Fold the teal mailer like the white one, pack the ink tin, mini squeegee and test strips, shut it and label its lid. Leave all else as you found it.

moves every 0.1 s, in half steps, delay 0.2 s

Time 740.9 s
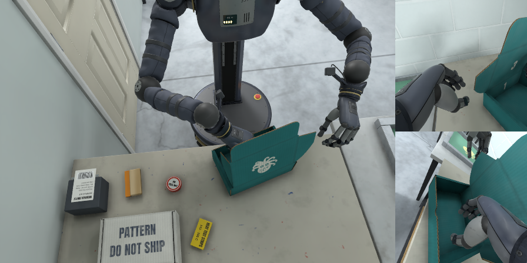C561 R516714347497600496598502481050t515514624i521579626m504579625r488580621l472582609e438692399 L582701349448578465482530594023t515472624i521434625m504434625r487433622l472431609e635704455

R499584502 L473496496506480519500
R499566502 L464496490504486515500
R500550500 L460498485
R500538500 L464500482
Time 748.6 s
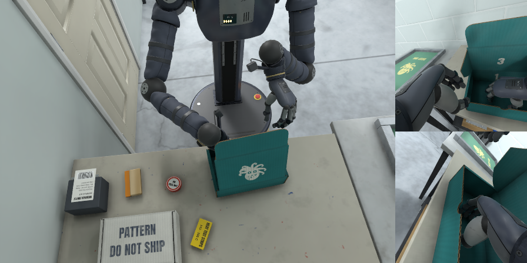C561 R518735346500600494599500488049t515515624i522580625m504579625r488580621l472582609e440700404 L544699366474588461438515577027t515475624i521436624m504431625r488430621l472428609e586721432

L564508517509530487500
Rt501500500 L562508516509530487500
Ri500498500 L561508517509532487500e574486534
L561508517509532487500
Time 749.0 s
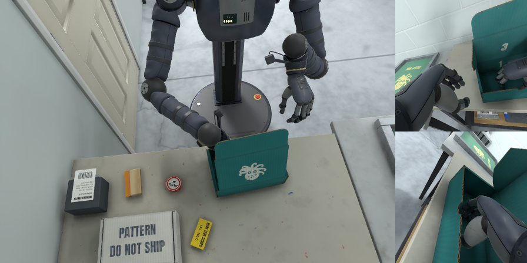C561 R518735346500600494599499489050t514514624i521580626m504579625r488580621l472582609e440700404 L559700372476594475461514591029t515475624i521431625m504431625r488430621l472428609e604720440

L561508517508532488500
L547506513508524491500
L522504503
Rt502501500 L505504496501502498500
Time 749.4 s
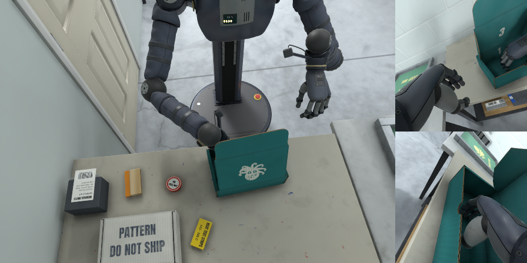C561 R518735346500600494599500489051t514514624i521580625m504579625r488580621l472582609e440700404 L572701378480597486485511598029t515475624i521431625m504431625r488430621l472428609e617717447

Ri501498501
hold
hold
Ri500497501 L485506465494494513500
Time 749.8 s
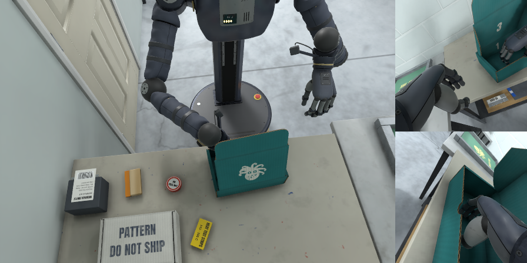C561 R518735346500600494599500489050t514514624i521580625m504579625r488580621l472582609e440700404 L574701378481597487488511599029t515475624i521431625m504431625r488430621l472428609e618716448

L472510438486488524500
Rt501501501 L466514426482486529500
L466512426482486529500
L466512426482484529500
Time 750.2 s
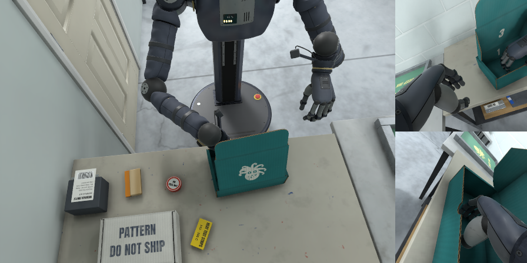C561 R518735346500600494599499489050t515514624i521580625m504579625r488580621l472582609e440700404 L570702370471593479481515597029t515475624i521431625m504431625r488430621l472428609e611720448

L466514426482484529500
L464514429484486528500
L462512438485486526500
L462510460489488517500
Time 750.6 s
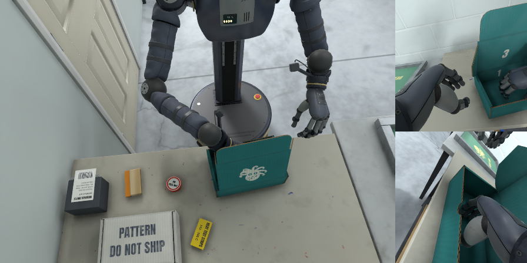C561 R518735346499600494599500489050t516515625i521580626m504579625r488580621l472582609e440700404 L562704355455582465467522592029t515475624i521431625m504431625r488430621l472428609e600726448

Rt500500499 L463508480494490508500e475506497
Ri501497500 L462504488499490502500e495496489
L464500490500488500500i501498501e499492480
L464496485500488500500i501497501e496490473
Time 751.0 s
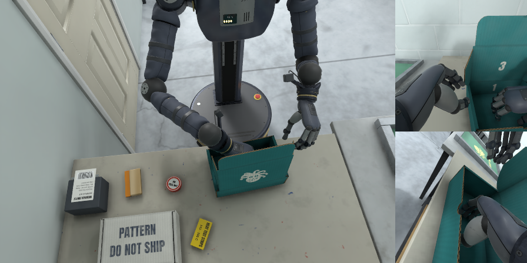C561 R518735346499600494599500489050t516515625i521580626m504579625r488580621l472582609e440700404 L554705349450574455457524587028t515475624i520433625m504431625r488430621l472428609e594727447

L466496482500486500500e494488467
Rt499500500 L468492476500486500500i500496501e492484463
L471494475502486501500e494480459
L473494472502486501500e495476458
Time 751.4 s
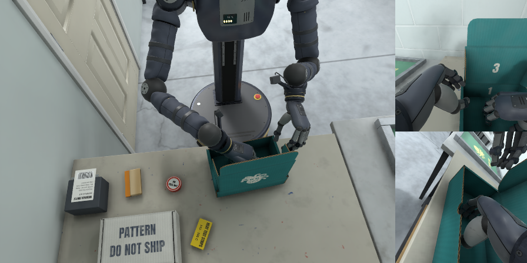C561 R518735346500600494599500488050t516514624i521579625m504579625r488580621l472582609e440700404 L548703347454574451450524583028t515475624i521433625m504431625r488430621l472428609e593725443

Ri500497501 L477496470501488498500i501496501e498476457
Rt499499501 L479496466501490498500e498474457
L482496463502490501500e499472458
L483498462502490501500e499468458
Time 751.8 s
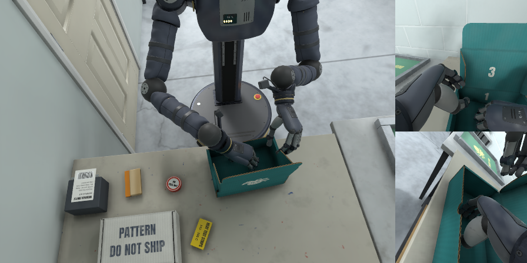C561 R518735346500600494599500488050t515515624i521579625m504579625r488580621l472582609e440700404 L542701341460574446442524577029t515475624i521432626m504431625r488430621l472428609e592720432

Rt499499500 L485500461500490500500e503468461
L491502460500490500500e503468463
L494502459500492500500i500496500e505466465
Rt499498500i501497501 L497504459501492498500e505468467
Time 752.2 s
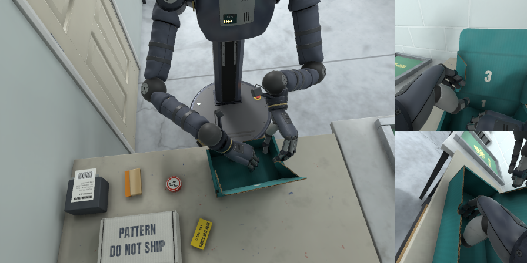C561 R518735346499600494599500488049t515515625i521579625m504579625r488580621l472582609e440700404 L539700335463574444436524573029t515475624i522431626m504431625r488430621l472428609e592715425

L499506458501494498500e498476474
L502510458502496501500i499494501e491484484
Rt499499500 L501512460502498501500e489490488
Ri501497500 L503514461500498500500e491492489
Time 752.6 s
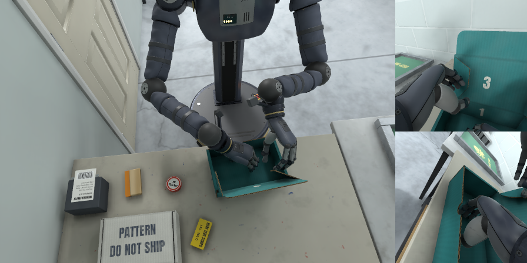C561 R518735346500600494599499488050t515514625i521579626m504579625r488580621l472582609e440700404 L538700327467574442432525569030t515475624i521430625m504431625r488430621l472428609e592708418

L504514462500498500500i500498500
L504510473
hold
Li501497501
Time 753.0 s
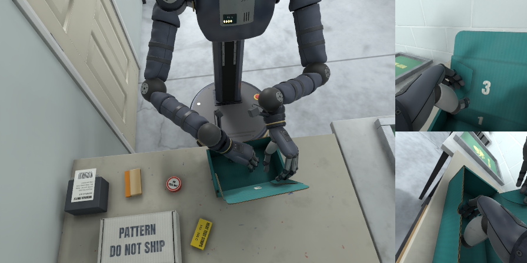C561 R518735346500600494599500488050t515514625i521579625m504579625r488580621l472582609e440700404 L539702320468574441431524568029t515475624i520431625m504431625r488430621l472428609e590706416

hold
L499504497
Ri500497500 L497500515i501496501
Rt500500499 L497494537500504500500
L498494549501508498500
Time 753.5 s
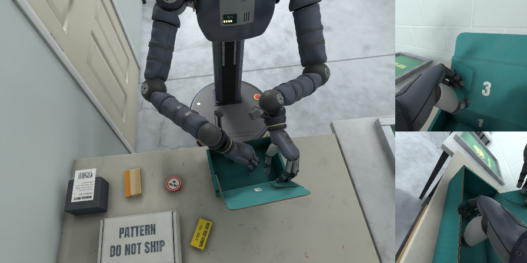C561 R518735346500600494599500488051t515513625i521579625m504579625r488580621l472582609e440700404 L539702320468574441431524568029t515475624i521431625m504431625r488430621l472428609e590706416

Rt500501500 L502496554503510499500
L508500556502512501500e540514530
L517506557502516501500i500500501e553512536
Ri501496501 L531510550502522501500i499501500e568508542
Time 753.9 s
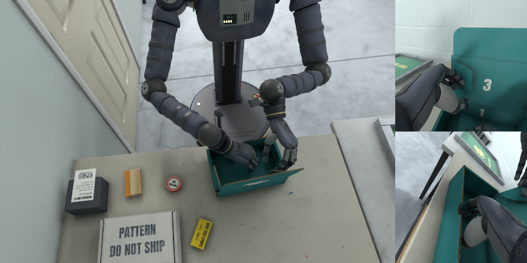C561 R518735346500600494599500489051t514514624i521580625m504579625r488580621l472582609e440700404 L539700332465574443435524572031t515475624i522428626m504431625r488430621l472428609e596710422

Rt501501500 L546510539500526500500e581502548
L559506523501530498500i500502499e593488552
L568504515501532498500e599472551
Ri500496501 L576502513503532495500
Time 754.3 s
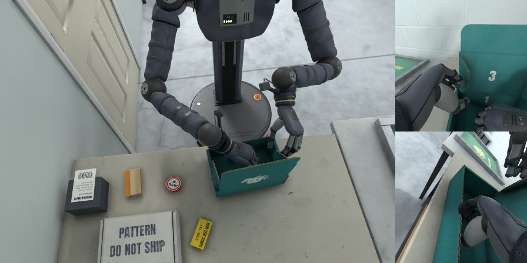C561 R518735346500600494599500489050t515514624i521580625m504579625r488580621l472582609e440700404 L544701341458574448445524580030t515475624i521429626m504431625r488430621l472428609e607711429

L580500518507530490500i500501500
Rt500501501 L571496527511528483500
L561496535514526476500
L556496536514524473500
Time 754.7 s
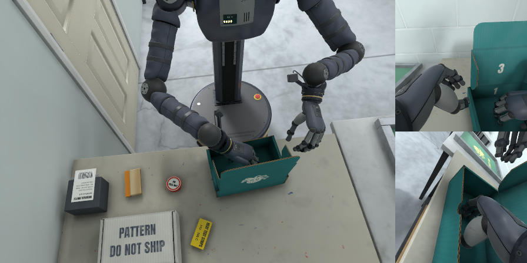C561 R518735346500600494599499489050t515514624i521579625m504579625r488580621l472582609e440700404 L562700347451578462468524592029t515475624i521431625m504431625r488430621l472428609e632700441

L556498536516524472500
L557498537516524472500
Rt500499499 L554498534514522476500
L532500520509514484500
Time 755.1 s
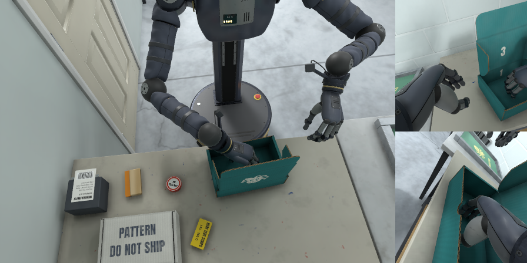C561 R518735346499600494599500489049t515515625i521579626m504579625r488580621l472582609e440700404 L574699357462590479489518598029t515475624i521431626m504431625r488430621l472428609e643687447

Ri500497500
hold
hold
hold
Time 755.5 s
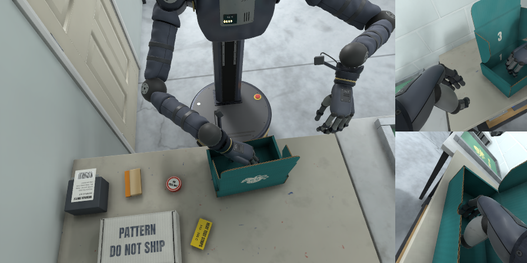C561 R518735346500600494599499489050t515514624i521579626m504579625r488580621l472582609e440700404 L581699361469594486499514599029t515475624i521431626m504431625r488430621l472428609e646683449

L501502496
R490530500t500500501e497494501 L501498496e502490501
R490518500e497482501 L501486496e502478501
R490500500e502470501 L499472494e500466500
R493478500e502460501 L498458496e499458497
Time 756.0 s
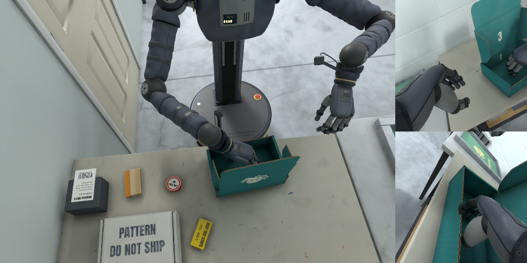C561 R518735346500600494599500489050t515514624i521579625m504579625r488580621l472582609e440700404 L581699361469594486499514599029t515475624i521431626m504431625r488430621l472428609e646682449

R497454501e501452496 L498446499e499454497
R499448502i500502500e501452496 L501450503e501456498
R499456502e500456500 L501458503e500458500
R500460500e502458501 L500462500e499458502
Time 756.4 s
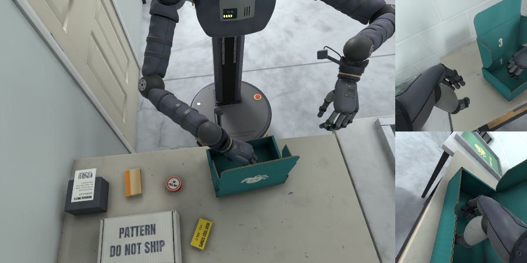C561 R517729346496600495599503489048t515514625i521576626m504579625r488580621l472582609e440690404 L580688360469594487499514599029t515475624i521431626m504431625r488430621l472428609e646672449

R501458498e502456501 L498460499e500456500
R500464500e501460503 L500466500e501458503
R499480502e501472503 L500478500e499470504
hold
